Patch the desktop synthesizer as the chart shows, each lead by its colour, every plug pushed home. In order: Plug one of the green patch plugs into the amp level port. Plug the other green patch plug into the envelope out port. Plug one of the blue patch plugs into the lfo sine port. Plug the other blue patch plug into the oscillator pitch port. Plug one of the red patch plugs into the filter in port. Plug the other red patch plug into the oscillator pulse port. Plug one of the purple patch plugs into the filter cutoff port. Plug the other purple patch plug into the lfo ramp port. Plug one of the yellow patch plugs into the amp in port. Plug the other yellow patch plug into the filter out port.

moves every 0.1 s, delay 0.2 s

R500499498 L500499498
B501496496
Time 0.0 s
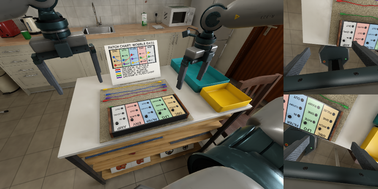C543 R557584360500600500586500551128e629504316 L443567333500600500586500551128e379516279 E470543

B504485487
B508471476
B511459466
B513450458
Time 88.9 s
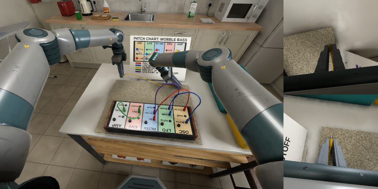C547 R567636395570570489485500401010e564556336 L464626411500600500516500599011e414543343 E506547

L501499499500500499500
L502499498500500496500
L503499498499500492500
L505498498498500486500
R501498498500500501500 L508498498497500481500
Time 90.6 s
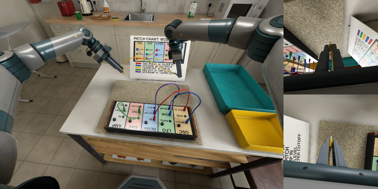C547 R555605389526597496484500401010e595529328 L469603395569572489516499599011e379556328 E506547

R463485479502498523500 L497488449499504499500e474491480
R463493479501495523500 L497495450499504500500e475495479
R465498476499492522500 L496499449
R468500473498490522500 L496500449499503500500
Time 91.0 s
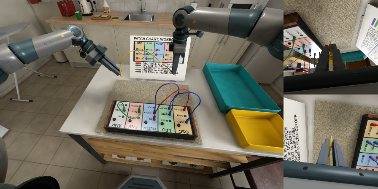C547 R542598383499600500487499401010e605528324 L468598378570570486520499598011e368552319 E506547

R473500469498489522500 L496500449499503500500
R477500465498488521500 L497499449500504500500
R481501462498488521500 L497499449
R482501460498488521500 L497500450500503500500
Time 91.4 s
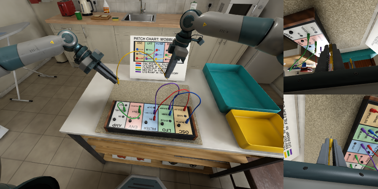C547 R531598371471596495503496400010e615535320 L466598358569571484523499597011e360553310 E506547

R483503459498488521500e527531485 L497503451499503500500e484498481
R482506459498488521500e526533484 L500506452499504500500e486500483
R483510460498488521500e523537485 L506509455
R483514461497489521500e521541484 L512513460500503500500
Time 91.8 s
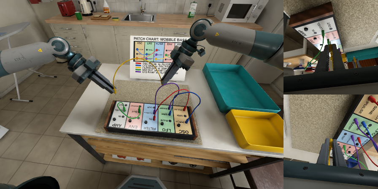C547 R525599359452587489516496401010e625545315 L465599343568571482526499597011e353552302 E506547

R485515464498490519500 L518515467500503500500
R487517469498491516500 L522516474
R490517476499494511500 L520517482499502500500
R494520483 L515519487
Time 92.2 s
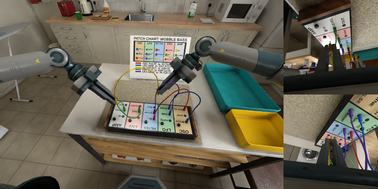C547 R520604347436574480529499404010e631558310 L471604331568571480529499596011e352554301 E506547

R496521490 L509521493
R498521495500499500500 L504521496
R499520497 L501520498
R500519499 L500518499e502505502
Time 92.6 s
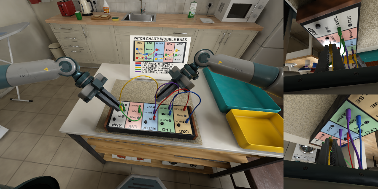C547 R518611343433570478532500405010e632565308 L475611328568570478530500595011e354557303 E506547

R501515499 L500515499
R501510499 L501510499
hold
hold
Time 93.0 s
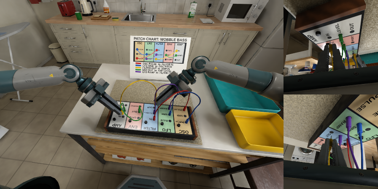C547 R518617343433571477532500405010e632568308 L475618328568570478530500595011e354560303 E506547

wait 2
R500500499 L500500499
R499501500 L500501499
R499503500 L499503499
R500504500 L500504499
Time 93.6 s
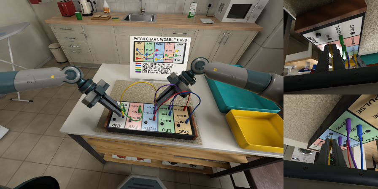C547 R518618343433571477532500405010e632568308 L475618328568570478530500595011e354560304 E506547

R500506499 L500506499
R500507499 L500507499
R500506499 L500509499
L500511499
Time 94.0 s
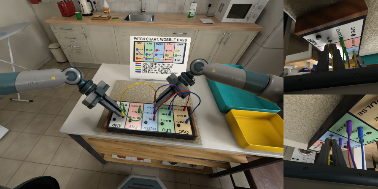C547 R518621343433571477532500405010e631570308 L474621328568570478530500595011e354561303 E506547

L500514499
R500502499 L500516499
L500515499
R500503499 L500511499
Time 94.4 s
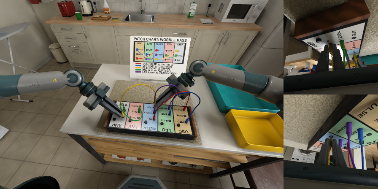C547 R518621343433571477532500405010e631570309 L474624329569569478530500595011e354563304 E506547

R500505499
R500509499 L500506499
R500513499 L500502499
R500515499 L500498499
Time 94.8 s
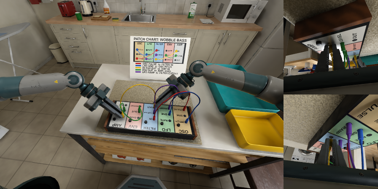C547 R518622344433570477532500405010e631571309 L474624329569569478530500595011e354564304 E506547

R500516499 L500498499501500502500
hold
R501510499
R501507499
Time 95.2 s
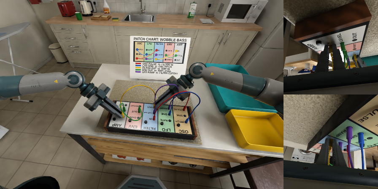C547 R517624343431569477532500405010e631573308 L474624329568571479530500595011e354563304 E506547

R501503499
R501499499
hold
hold
